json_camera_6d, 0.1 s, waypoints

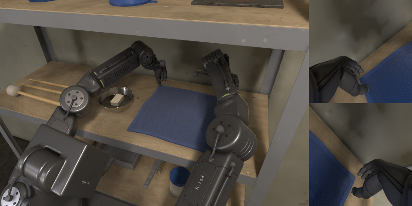R 284 -38 873, 27 84 47, 52 -53 67, 32, tips 13 17 104, 18 62 105, 3 62 105, -10 62 102, -23 64 92. L 33 -97 971, 17 82 55, -41 56 -71, 32, tips 13 -17 104, 18 -62 105, 3 -62 105, -11 -63 102, -23 -64 92. Camera 558, -5 -80 -60
{"right": {"position": [0.284, -0.038, 0.873], "rotation": [-0.809, -0.065, 0.584, 0.523, -0.532, 0.666], "gripper": 0.032, "thumb": [0.013, 0.017, 0.104], "index": [0.018, 0.062, 0.105], "middle": [0.003, 0.062, 0.105], "ring": [-0.010, 0.062, 0.102], "little": [-0.023, 0.064, 0.092]}, "left": {"position": [0.033, -0.097, 0.971], "rotation": [0.894, 0.104, -0.435, -0.413, 0.565, -0.715], "gripper": 0.032, "thumb": [0.013, -0.017, 0.104], "index": [0.018, -0.062, 0.105], "middle": [0.003, -0.062, 0.105], "ring": [-0.011, -0.063, 0.102], "little": [-0.023, -0.064, 0.092]}}

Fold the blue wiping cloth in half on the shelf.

{"right": {"position": [0.295, -0.017, 0.909], "rotation": [-0.825, -0.156, 0.544, 0.534, -0.529, 0.659], "gripper": 0.032, "thumb": [0.013, 0.017, 0.104], "index": [0.018, 0.062, 0.105], "middle": [0.003, 0.062, 0.105], "ring": [-0.010, 0.062, 0.102], "little": [-0.023, 0.064, 0.092]}, "left": {"position": [0.043, -0.075, 1.007], "rotation": [0.895, 0.132, -0.425, -0.421, 0.564, -0.710], "gripper": 0.032, "thumb": [0.013, -0.018, 0.104], "index": [0.018, -0.062, 0.105], "middle": [0.003, -0.062, 0.105], "ring": [-0.011, -0.062, 0.102], "little": [-0.023, -0.065, 0.092]}}
